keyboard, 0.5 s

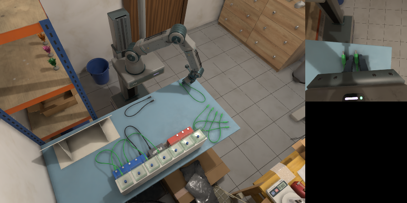R 291 1251 992, -27 91 31, 76 0 65, 18. Base. Camera 1266, 2 84 53, 100 -2 0

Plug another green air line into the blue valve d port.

> e1 x18
